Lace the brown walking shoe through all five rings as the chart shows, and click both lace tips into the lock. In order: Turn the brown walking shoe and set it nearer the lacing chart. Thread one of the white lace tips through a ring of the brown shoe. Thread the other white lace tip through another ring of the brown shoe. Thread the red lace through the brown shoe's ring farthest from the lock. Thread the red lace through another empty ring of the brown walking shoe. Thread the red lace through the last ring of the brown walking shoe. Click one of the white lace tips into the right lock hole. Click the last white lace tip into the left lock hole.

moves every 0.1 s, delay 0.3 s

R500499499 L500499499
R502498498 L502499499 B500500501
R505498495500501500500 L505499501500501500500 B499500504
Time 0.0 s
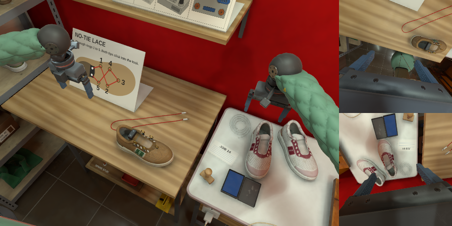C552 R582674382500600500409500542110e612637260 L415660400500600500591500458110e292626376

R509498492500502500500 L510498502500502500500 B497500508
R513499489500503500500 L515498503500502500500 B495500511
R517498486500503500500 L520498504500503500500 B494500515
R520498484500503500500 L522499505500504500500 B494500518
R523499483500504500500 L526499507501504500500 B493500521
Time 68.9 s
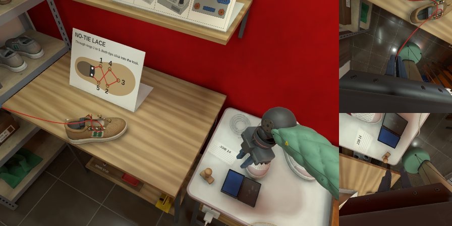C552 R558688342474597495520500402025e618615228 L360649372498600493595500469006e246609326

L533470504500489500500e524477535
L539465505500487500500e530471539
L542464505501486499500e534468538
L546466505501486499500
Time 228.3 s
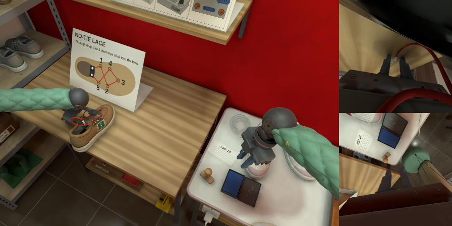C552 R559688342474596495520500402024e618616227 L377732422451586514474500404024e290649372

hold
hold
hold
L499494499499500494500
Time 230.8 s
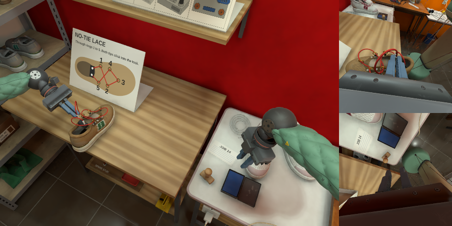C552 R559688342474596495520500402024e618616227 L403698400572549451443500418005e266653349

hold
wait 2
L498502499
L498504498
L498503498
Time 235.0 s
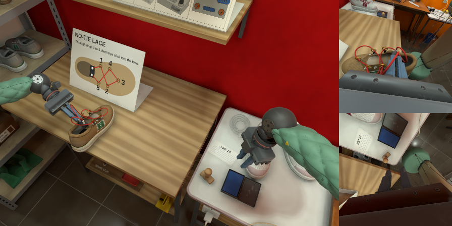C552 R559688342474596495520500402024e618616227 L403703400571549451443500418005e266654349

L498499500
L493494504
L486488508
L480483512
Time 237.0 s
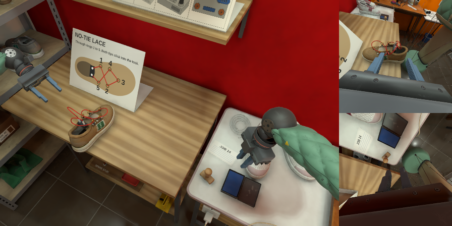C552 R559688342474596495520500402024e618616227 L380683416572550451443500418060e260644345

hold
hold
hold
hold
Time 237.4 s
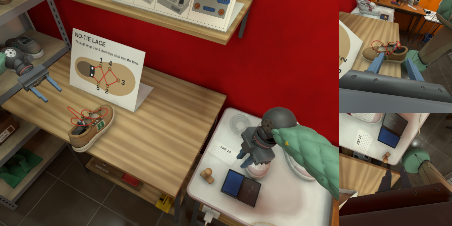C552 R559688342474596495520500402024e618616227 L380683416572550451443500418060e260644345

done
